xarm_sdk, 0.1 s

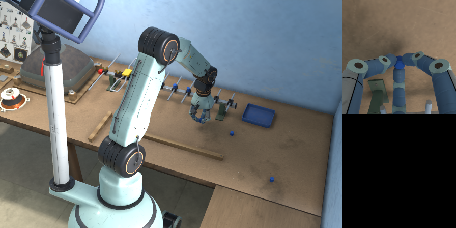R 423 -130 769, 1 1 -100, 57 82 1, 10, tips 0 -13 146, 12 7 146, -12 7 146. Base. Camera -751 -471 1915, 68 28 -68, 38 -92 0
arm.set_servo_cartesian([422.5, -130.3, 769.5, 179.5, 0.2, 145.2])
arm.set_gripper_position(63)
arm.move_thumb(0.0, -12.5, 146.2)
arm.move_index(12.0, 6.5, 146.0)
arm.move_middle(-11.6, 6.8, 146.1)
base.move(0.0, 0.0, 0.0)

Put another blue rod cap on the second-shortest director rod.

arm.set_servo_cartesian([430.8, -132.7, 814.3, 179.5, 0.2, 145.7])
arm.set_gripper_position(0)
arm.move_thumb(0.0, -2.9, 141.5)
arm.move_index(-0.3, -0.5, 139.0)
arm.move_middle(0.9, -0.5, 139.0)
